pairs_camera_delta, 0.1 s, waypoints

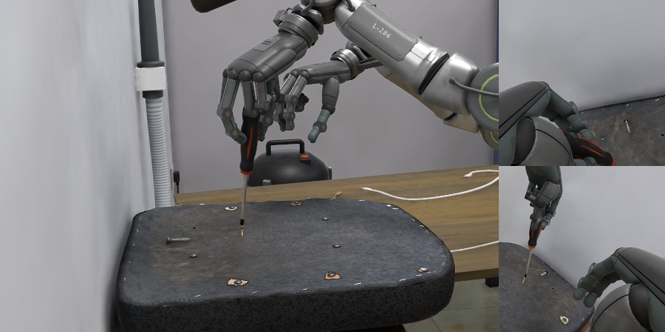R 97 -72 1563, -29 95 -15, -80 -32 -51, 44, tips 18 24 148, 28 86 149, 8 86 149, -12 48 79, -26 47 71. L 0 -55 1311, -5 97 22, 85 -8 52, 19, tips 17 -38 147, 28 -72 148, 7 -76 149, -12 -50 67, -26 -50 60. Camera 672, -4 -97 -23

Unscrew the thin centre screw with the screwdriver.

R: position x=+0 y=+1 z=+0 rotation rx=-0.4 ry=+0.0 rz=-0.3 grip=+1 thumb thumb_x=+0 thumb_y=+0 thumb_z=+0 middle middle_x=+0 middle_y=+1 middle_z=-1 ring ring_x=+0 ring_y=+0 ring_z=-1 little little_x=+0 little_y=+0 little_z=+0 | L: position x=+10 y=+4 z=+7 rotation rx=-1.4 ry=-18.5 rz=-4.3 grip=-15 thumb thumb_x=+3 thumb_y=-25 thumb_z=-9 index index_x=-2 index_y=+10 index_z=-3 middle middle_x=-1 middle_y=+15 middle_z=-6 ring ring_x=+0 ring_y=+0 ring_z=+0 little little_x=+1 little_y=+1 little_z=+1
